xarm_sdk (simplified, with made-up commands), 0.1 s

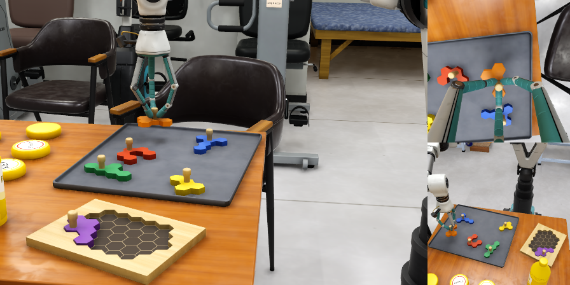R 647 -335 75, 0 1 -100, -64 -77 0, 8, tips 0 -10 199, 8 5 199, -10 6 199. Camera 291 1029 478, 14 -94 -32, -99 -16 1
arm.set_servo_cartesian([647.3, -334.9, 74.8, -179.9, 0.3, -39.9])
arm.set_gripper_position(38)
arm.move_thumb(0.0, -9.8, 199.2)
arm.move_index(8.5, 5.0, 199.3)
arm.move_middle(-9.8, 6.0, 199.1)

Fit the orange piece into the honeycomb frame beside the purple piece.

arm.set_servo_cartesian([646.9, -328.4, 79.2, -179.9, 0.4, -40.9])
arm.set_gripper_position(0)
arm.move_thumb(0.0, -1.3, 196.2)
arm.move_index(-2.4, -1.8, 194.5)
arm.move_middle(0.9, -0.1, 195.2)
